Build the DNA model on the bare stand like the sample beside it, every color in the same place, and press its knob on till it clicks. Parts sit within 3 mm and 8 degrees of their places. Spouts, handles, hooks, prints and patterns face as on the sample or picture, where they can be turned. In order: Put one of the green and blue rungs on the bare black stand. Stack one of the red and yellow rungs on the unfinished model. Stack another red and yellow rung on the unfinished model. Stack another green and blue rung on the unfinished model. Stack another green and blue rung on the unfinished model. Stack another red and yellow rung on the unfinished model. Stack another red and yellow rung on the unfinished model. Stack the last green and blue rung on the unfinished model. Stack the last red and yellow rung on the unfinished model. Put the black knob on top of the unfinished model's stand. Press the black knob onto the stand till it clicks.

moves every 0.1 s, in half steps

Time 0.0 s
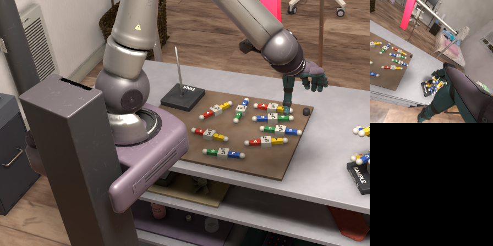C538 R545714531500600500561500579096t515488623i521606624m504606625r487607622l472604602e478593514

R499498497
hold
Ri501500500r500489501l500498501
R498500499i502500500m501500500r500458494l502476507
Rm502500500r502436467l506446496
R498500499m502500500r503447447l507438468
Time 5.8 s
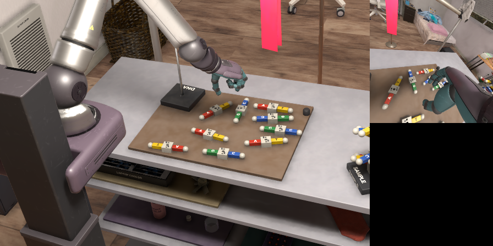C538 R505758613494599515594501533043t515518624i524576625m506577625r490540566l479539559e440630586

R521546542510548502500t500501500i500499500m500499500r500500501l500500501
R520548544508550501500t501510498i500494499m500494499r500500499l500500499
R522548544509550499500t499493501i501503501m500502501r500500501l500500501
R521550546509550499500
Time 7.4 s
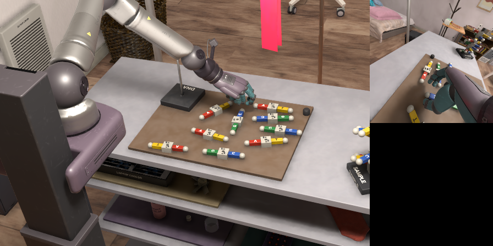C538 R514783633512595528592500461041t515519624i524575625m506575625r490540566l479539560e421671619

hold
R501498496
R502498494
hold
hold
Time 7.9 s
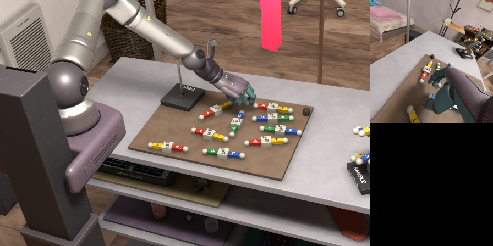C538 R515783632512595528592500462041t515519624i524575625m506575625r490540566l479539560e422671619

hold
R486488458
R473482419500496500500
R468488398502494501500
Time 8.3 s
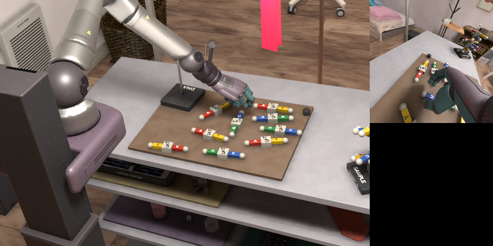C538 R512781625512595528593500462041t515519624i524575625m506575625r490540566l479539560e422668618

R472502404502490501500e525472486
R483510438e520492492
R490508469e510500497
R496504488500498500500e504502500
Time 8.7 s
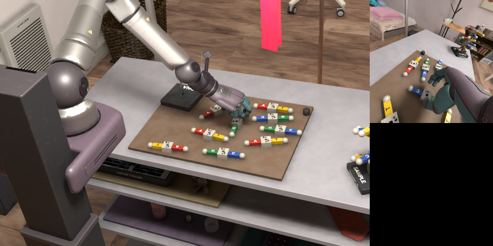C538 R509783616510595529594500466041t515519624i524575625m506575625r490540566l479539560e425664617

Re503498499
hold
hold
hold
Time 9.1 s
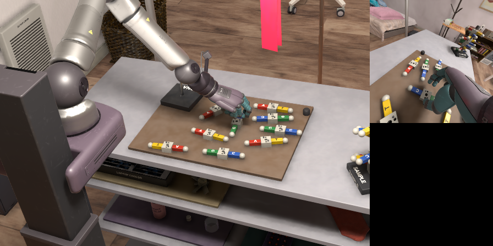C538 R509783615510595529594500466041t515519624i524575625m506575625r490540566l479539560e425664616

hold
R500520500
R500540500500502500500
R501552498
R501548498t500505500i500495500m500495500
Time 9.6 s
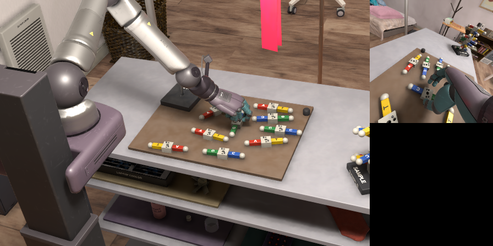C538 R509788615510595529594500466041t515519624i524575625m506575625r490540566l479539560e425669618

R501534498
R501522498i500495500
R501512498t500504500i500495500m500495500
Ri500495500
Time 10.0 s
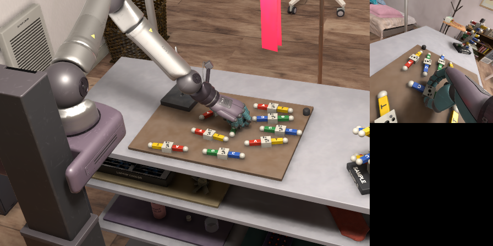C538 R509792615510595529594500466030t515524624i524569625m506570625r490540566l479539560e426673619

Rt500500501i500497500m500496500
Rt500502500m500499500
Rt501510498i499496499m500497499r500501498l500500498
Rt502517495i499493498m500495498r500500497l501500497
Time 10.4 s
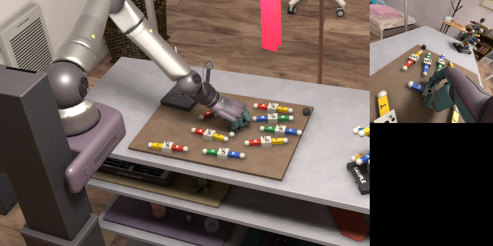C538 R510793615510595529594500466028t515525624i524567626m506568625r490540565l478539559e426674619

R498488499t502518495i499492498m500494498
R495464502t501518495i499490497m500492497r500500497l501501497
R490434509500492500500r500500497
R482406521500478500500l501501498
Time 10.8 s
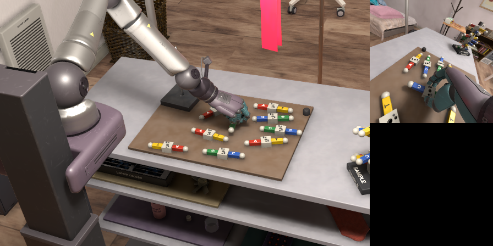C538 R508786616510595529595500467026t515526624i524567625m506567625r490540561l479540555e425669618

R474392531500464500500t502517496r500500497l500500498
R468390539500456500500e498380448
R464396544500452500500i498491498r500501497l500500498
R461402547502450501500
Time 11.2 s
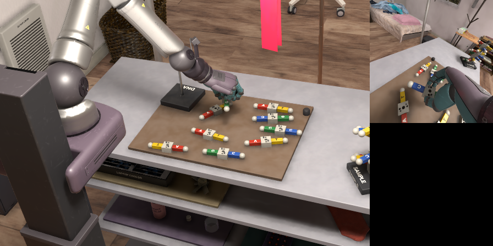C538 R503769623503595530600500491026t515526624i524567625m506567625r490541559l479540553e424650611

R460408549502450501500r500501498l500501498
R461412547502450501500
R460418549500450500500
R458420548500450500500r500501499l500501499
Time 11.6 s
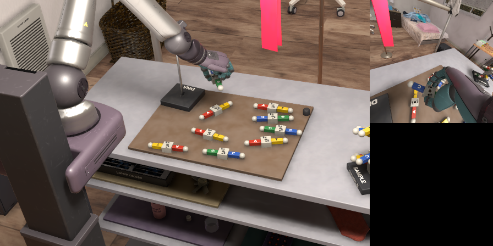C538 R496755631494595530598500519026t515526624i524567626m506567625r490541557l478541552e427634598

R458422550500448500500
R457424552502448501500
R456426554502448501500r499501499
R454428555502450501500
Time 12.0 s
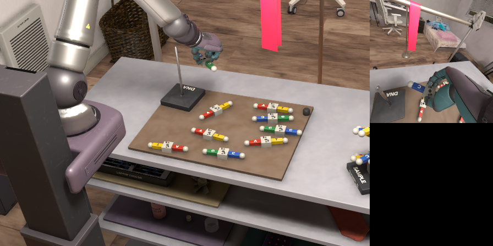C538 R488743640485595527588500547026t515526624i524567626m506567625r490542556l478542551e433623582

R452434555500454500500e570472392
R456444550500460500500
R459454547500464500500
R456460548502464501500
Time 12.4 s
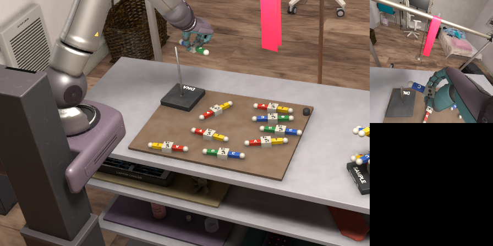C538 R481735648480595522576501566026t515526624i524567626m506567625r490543556l478542551e445620565

R442464559503460499500
R431478566504456500500
R427508564502456501500
R439530550502462501500
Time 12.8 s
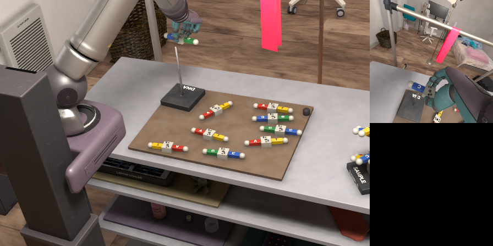C538 R470733658475595517558500582026t515526624i524567626m506567625r490543556l478542551e461628556

R462528528
R481514512502488501500
hold
R496500499
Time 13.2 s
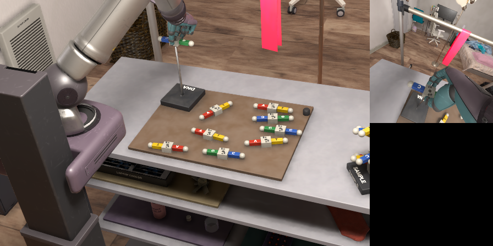C538 R467736661474595516551500586026t515526624i524567626m506567625r490543556l478542551e466633558

hold
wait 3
R496498499
hold
hold
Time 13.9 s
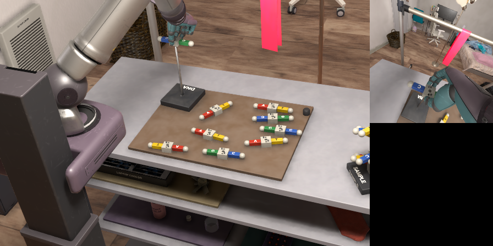C538 R467736661474595516551500586026t515526624i524567626m506567625r490543556l478542551e466633558

hold
hold
R498506499504502500500
R499514497506504500500
R497520497
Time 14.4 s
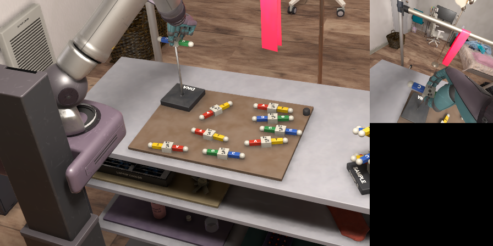C538 R467737661474595518552498585026t515526624i524567626m506567625r490543556l478542551e463632560

R497522497504502501500
R499526497
R499538497
R498568499
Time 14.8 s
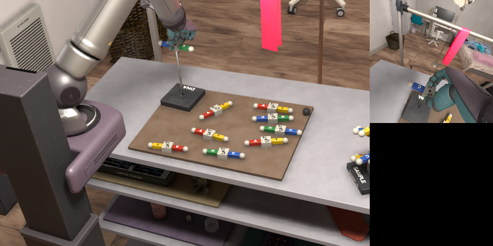C538 R466742661473594520553497585026t515526624i524567626m506567625r490543556l478542551e459630566

R498594499
R500612500
R500618500
R501624498
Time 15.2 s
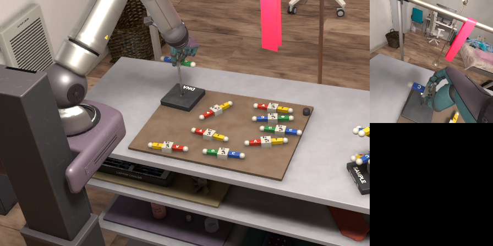C538 R466758661473594519553498585026t514526624i524567626m506567625r490543556l478542551e452636583

R501626498
R501626498
R501620498t503518495m499493498r500501500
R498592499
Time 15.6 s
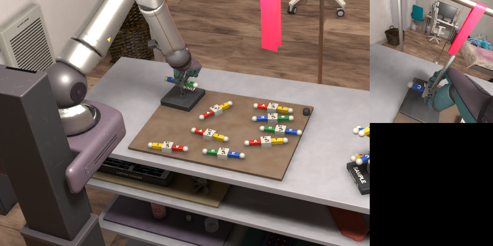C538 R466779661473594519553498585026t515526624i524567626m506567625r490543556l478542551e453651596

R498558499
R498528499
R499512497t502514496i500493498m500495498
R500506500t501505499i500498499m500498499
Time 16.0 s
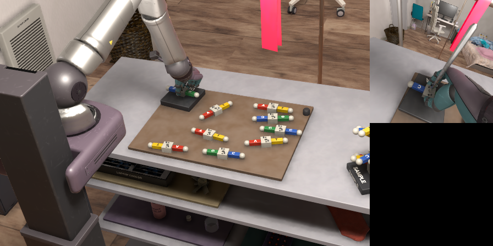C538 R466787661473594520553497585026t515526624i524567626m505567625r490543556l478542551e453657600

R501504498t500499500i500501500m500501500
Rt500497500i499503500m500503500
Rt500495500i500505500m500505500
R499500497t500494500i500508500m500507500r500498503l500498504
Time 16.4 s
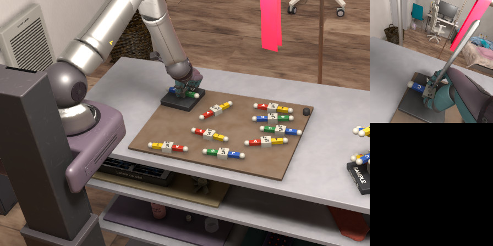C538 R467787661473594520553497585033t515522624i523570625m505570625r490543556l478542551e453658600

Rt500496500i500505500m501505500r500499503l500499503
Rt500499500r500498506l501498506
Rr500499503
R503484497r500500502l500500503
